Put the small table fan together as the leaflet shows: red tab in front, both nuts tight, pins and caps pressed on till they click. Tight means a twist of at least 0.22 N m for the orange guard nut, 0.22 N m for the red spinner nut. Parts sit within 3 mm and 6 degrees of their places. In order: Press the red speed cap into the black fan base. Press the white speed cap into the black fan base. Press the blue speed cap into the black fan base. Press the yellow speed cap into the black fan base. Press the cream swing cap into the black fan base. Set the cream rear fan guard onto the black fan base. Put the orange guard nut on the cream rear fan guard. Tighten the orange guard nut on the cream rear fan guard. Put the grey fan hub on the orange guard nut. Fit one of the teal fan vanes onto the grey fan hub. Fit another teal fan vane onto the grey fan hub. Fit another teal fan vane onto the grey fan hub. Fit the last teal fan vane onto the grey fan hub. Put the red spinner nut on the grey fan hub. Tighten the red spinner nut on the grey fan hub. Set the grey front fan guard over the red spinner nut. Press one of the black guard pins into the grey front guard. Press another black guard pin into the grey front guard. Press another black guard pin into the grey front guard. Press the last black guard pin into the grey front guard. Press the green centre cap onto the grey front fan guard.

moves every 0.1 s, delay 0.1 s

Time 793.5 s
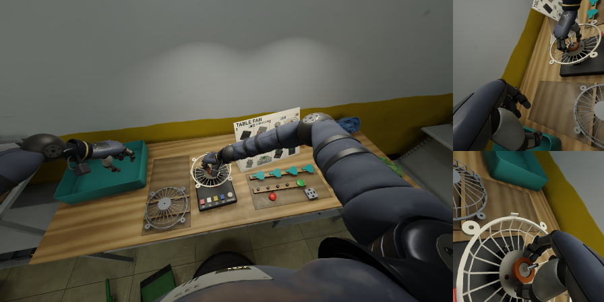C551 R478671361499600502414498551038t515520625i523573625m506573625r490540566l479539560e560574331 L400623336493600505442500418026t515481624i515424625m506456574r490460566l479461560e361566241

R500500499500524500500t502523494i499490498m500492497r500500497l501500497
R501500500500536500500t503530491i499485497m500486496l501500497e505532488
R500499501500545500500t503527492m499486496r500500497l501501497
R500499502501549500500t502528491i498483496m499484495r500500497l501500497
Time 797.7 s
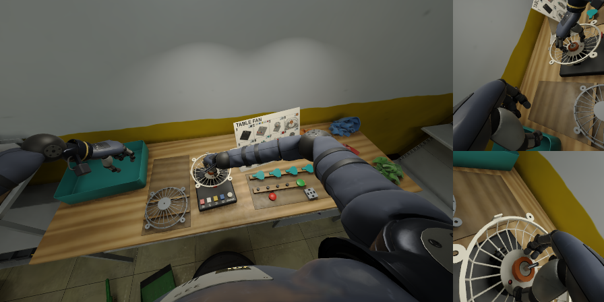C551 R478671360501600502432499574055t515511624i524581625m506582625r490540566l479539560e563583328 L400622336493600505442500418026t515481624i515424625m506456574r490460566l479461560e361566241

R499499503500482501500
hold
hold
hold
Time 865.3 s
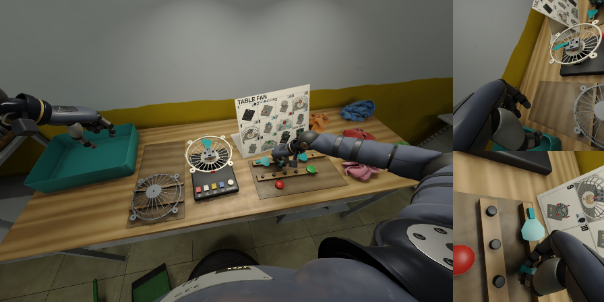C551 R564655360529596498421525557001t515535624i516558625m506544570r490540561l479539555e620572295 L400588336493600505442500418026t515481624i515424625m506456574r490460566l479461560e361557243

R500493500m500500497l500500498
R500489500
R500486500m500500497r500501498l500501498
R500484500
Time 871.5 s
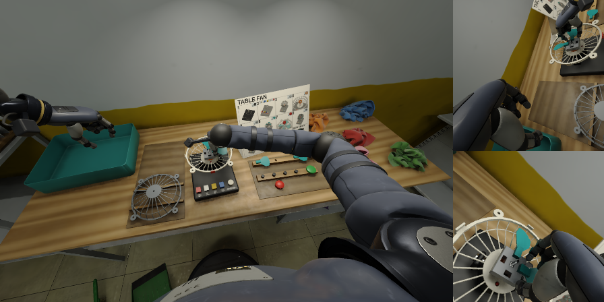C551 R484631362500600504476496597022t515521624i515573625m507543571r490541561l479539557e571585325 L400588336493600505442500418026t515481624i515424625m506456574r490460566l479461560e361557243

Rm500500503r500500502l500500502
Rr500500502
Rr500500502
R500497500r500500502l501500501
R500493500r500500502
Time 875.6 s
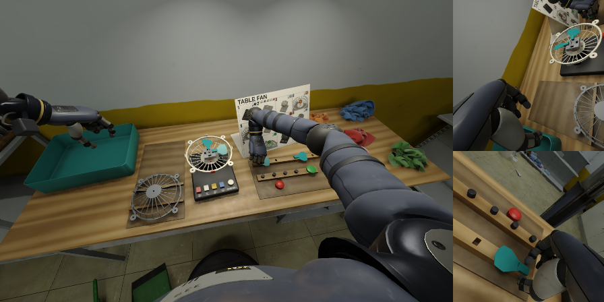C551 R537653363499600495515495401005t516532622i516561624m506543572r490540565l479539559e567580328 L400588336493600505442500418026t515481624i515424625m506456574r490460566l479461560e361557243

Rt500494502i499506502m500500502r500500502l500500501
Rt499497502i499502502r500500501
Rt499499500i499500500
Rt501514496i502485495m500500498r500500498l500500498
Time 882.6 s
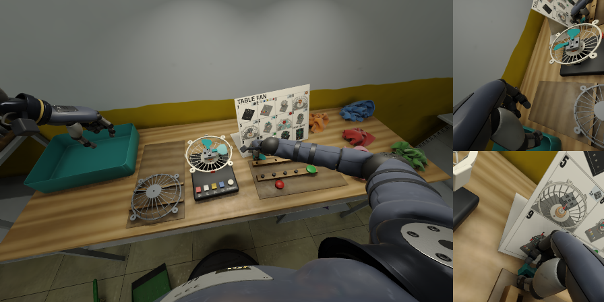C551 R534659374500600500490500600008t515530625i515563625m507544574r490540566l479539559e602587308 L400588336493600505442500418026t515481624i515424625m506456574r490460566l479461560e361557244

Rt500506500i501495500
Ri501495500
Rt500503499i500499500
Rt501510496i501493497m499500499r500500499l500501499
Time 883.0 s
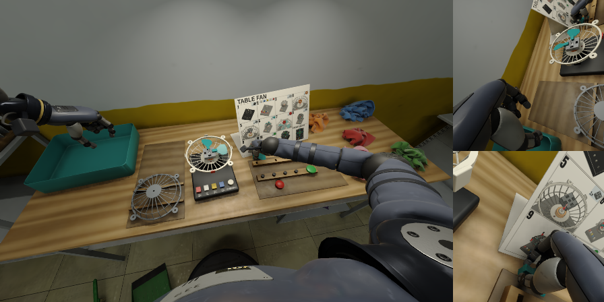C551 R534659374500600500490500600004t515533626i516560626m507544574r490540566l479539559e602587308 L400588337493600505442500418026t515481624i515424625m506456574r490460566l479461560e361557244

Rt501517493i502486494m500500497r500500497l501500498
Rt502521492i503481492l501500497
Rm500500497r500500497l501501497
R500499500t502519493m500500497r500500497l501500497
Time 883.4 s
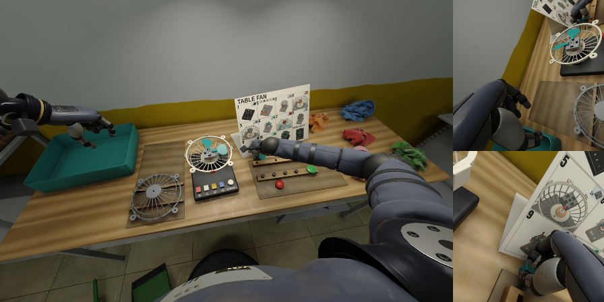C551 R534659374500600500490500600001t515536624i516559625m507544571r490540563l479539557e602587308 L400588336493600505442500418026t515481624i515424625m506456574r490460566l479461560e361557243

R500497499m500500497r500500497l501500498
R500493499m500500497r500500497l500500498
R501490498
R501487497m500500497r500501497l500500498
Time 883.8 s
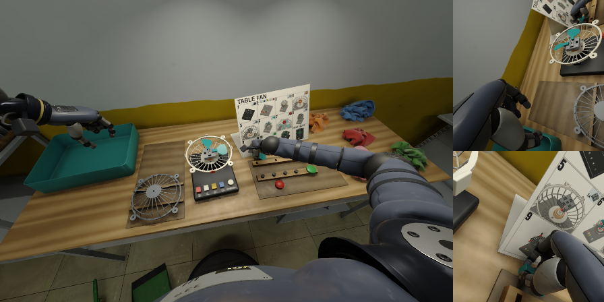C551 R534656374500600500490500600001t515536624i516559625m507544568r490540560l479540554e603586307 L400588336493600505442500418026t515481624i515424625m506456574r490460566l479461560e361557243

R501484495
R501482494m500500497r500501498l500501498
R502483493
R502486493m500501497r500501499
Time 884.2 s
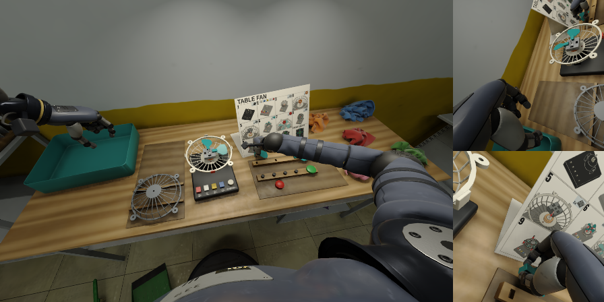C551 R535650372500600500490500600001t515536624i516559625m507544565r490541557l479540552e605584307 L400588336493600505442500418026t515481624i515424625m506456574r490460566l479461560e361557243

R501490495
R500493497r499501499l500501499
hold
hold
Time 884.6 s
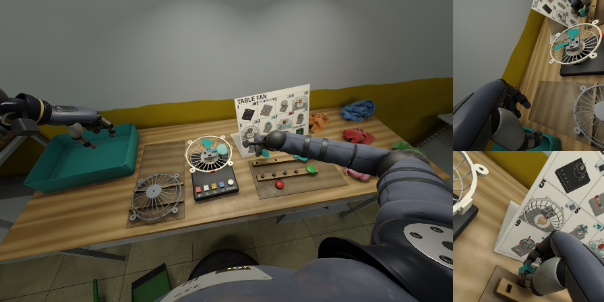C551 R535646370500600500490500600001t515536624i516559625m507545563r490542557l478541551e607582306 L400588336493600505442500418026t515481624i515424625m506456574r490460566l479461560e361557244

hold
R497491493500490501500
R493483487499480501500
R492484483499471501500
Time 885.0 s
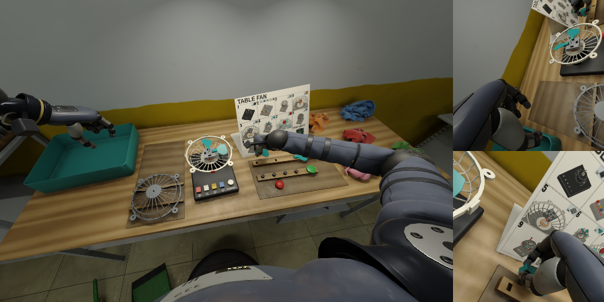C551 R534644368500600500481500598001t515536624i516559625m507545563r490542556l478541551e608581305 L400588336493600505442500418026t515481624i515424625m506456574r490460566l479461560e361557243

R490489482499464501500
R492495485498461501500e509482497
R494498489498461501500e504483502
R496500492498462501500e499487506
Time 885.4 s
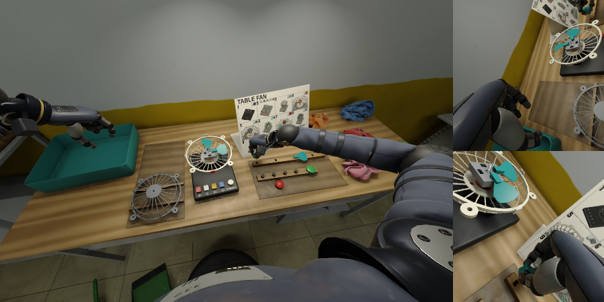C551 R530640361500600497429502571001t515536624i516559625m507545563r490542556l478541551e613573303 L400588336493600505442500418026t515481624i515424625m506456574r490460566l479461560e361557244

R496502493498462501500
R496502494498462501500
R496503494497461500500
R496503495498459500500
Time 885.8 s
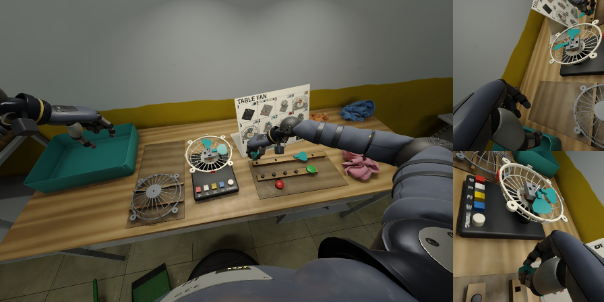C551 R529641358502600495403503522001t515536624i516559625m507545563r490542556l478541551e609573308 L400588336493600505442500418026t515481624i515424625m506456574r490460566l479461560e361557244

R496504495498459500500
R497504495498459499500
R497504495498459499500e469506522
R497505495499459498500e468501522
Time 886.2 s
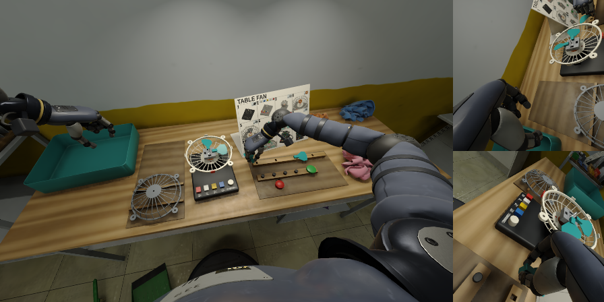C551 R527642356506600494407504463001t515536624i516559625m507545563r490542556l478541551e598577316 L400588336493600505442500418026t515481624i515424625m506456574r490460566l479461560e361557243

R497505495499458498500
R496506494499458498500
R496507494500458498500
R497508494500458497500e466497516
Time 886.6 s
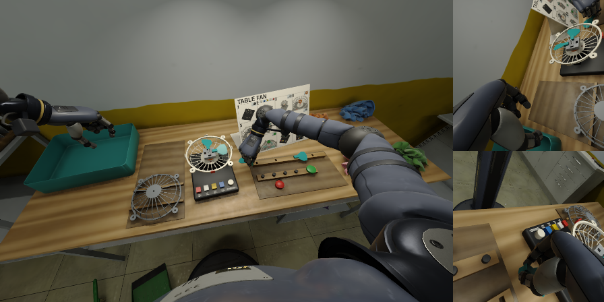C551 R526645354510599498440504420001t515536624i516559625m507545563r490542556l478541551e588577322 L400588336493600505442500418026t515481624i515424625m506456574r490460566l479461560e361557243

R498510494500459497500e469494514
R498514495501461498500e472500510
R498521495501465498500e475506506
R499523497500477499500e481508503
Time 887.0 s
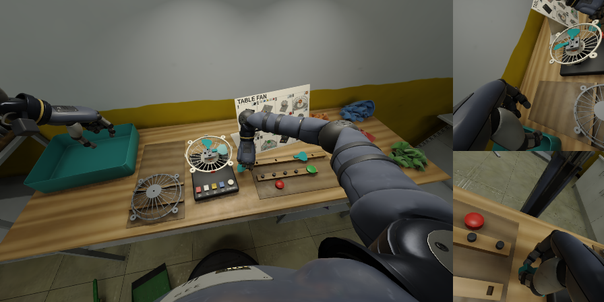C551 R525651351512599506501506400001t515536624i516559625m507545563r490542556l478541551e573578328 L400588336493600505442500418026t515481624i515424625m506456574r490460566l479461560e361557243

R499520499500490500500
R500515500
R500511500
R500506499
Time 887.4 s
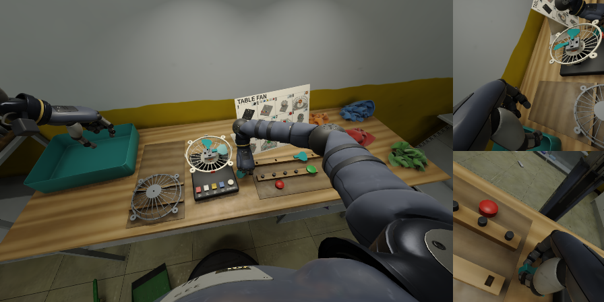C551 R525658351512599507510506401001t515536624i516559625m507545563r490542556l478541551e569581328 L400588336493600505442500418026t515481624i515424625m506456574r490460566l479461560e361557243

R500502499
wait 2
R500500500t502512496i502488496
Rt500503499i500497499
Rt500499500i500501500
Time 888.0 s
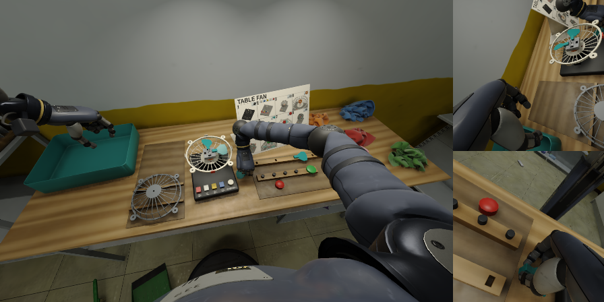C551 R525659351512599507510506401002t515535624i516559625m507545563r490542556l478541551e569581327 L400588336493600505442500418026t515481624i515424625m506456574r490460566l479461560e361557243

Rt500498500i500502500
Rt500497500i500503500
Rt500494500i500505500m500500501r500500501l500500501
Rt500491500i499509500m500499505r500500503l500500503
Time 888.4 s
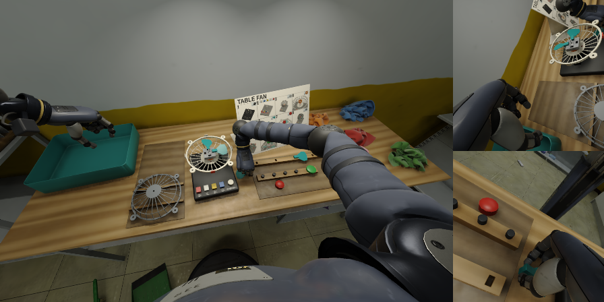C551 R525659351512599507510506401007t515532624i516563625m507545563r490542556l478541551e569581327 L400588336493600505442500418026t515481624i515424625m506456574r490460566l479461560e361557243

Ri499507500m500499504r500499503l500499503
Rm500498508r500498507l501498505
Rm500499507l501499503
Rm500500503l500500503
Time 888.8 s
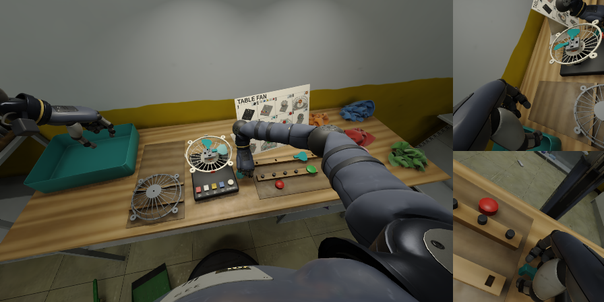C551 R525659351512599507510506401017t515524624i515570625m507543571r490540563l478540556e569581327 L400588336493600505442500418026t515481624i515424625m506456574r490460566l479461560e361557243

Rm500500502r500500502l500500502
Rm499500502r500500502
hold
R500498500l501500501
R500494500m500501501
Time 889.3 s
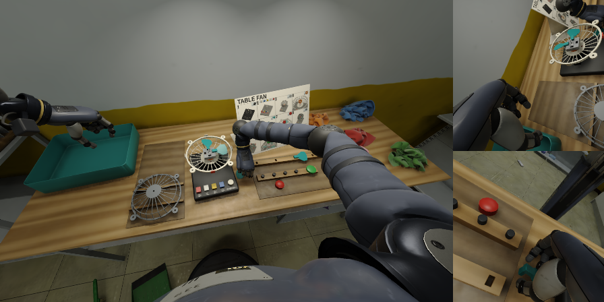C551 R525659351512599507510506401018t515524624i515570625m506543573r490540566l478540558e569581327 L400588336493600505442500418026t515481624i515424625m506456574r490460566l479461560e361557243

R500487500
R500477500500502500500l500499501
R500469500499507500500
R501465500498518502500
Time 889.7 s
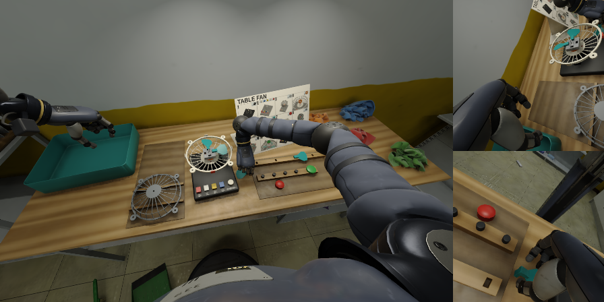C551 R525652351512599507507506400018t515524624i515570625m506543574r490540566l479539559e571579328 L400588336493600505442500418026t515481624i515424625m506456574r490460566l479461560e361557243

R501466501497529504500e525487496
R501471501496536506500e530491492
R501476501496537507500e534496487
R501481500497538507500e537497484
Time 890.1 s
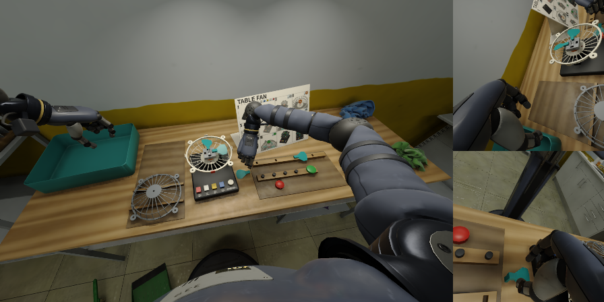C551 R525638351507600498464501407018t515524624i515570625m506543574r490540566l478539559e581574326 L400588336493600505442500418026t515481624i515424625m506456574r490460566l479461560e361557243

R501483500499538507500
R501484499500538507500
R501486498501538508500
R501489498502538508500
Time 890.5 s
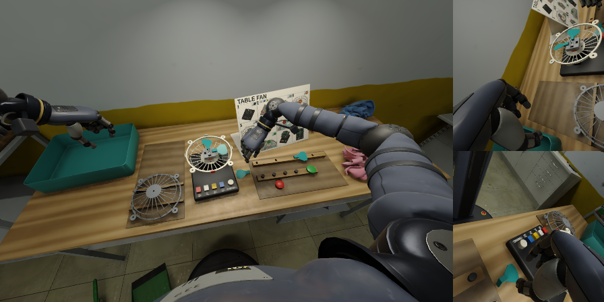C551 R525631351495600497420494440018t515524624i515570625m506543574r490540566l478539559e597572318 L400588336493600505442500418026t515481624i515424625m506456574r490460566l479461560e361557243

R501492498503538507500e537490469
R500495498504538507500
R500498498505536506500
R500502497505532505500
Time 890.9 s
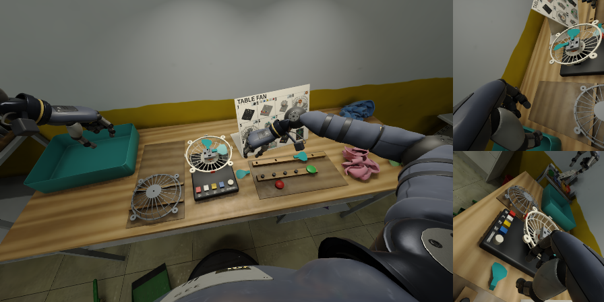C551 R524628351486599507401487491018t515524624i515570625m506543574r490540566l478539559e613569305 L400588336493600505442500418026t515481624i515424625m506456574r490460566l479461560e361557243

R500503498505528504500
R499503498504525503500
R499503498504522503500
R498504498503520502500
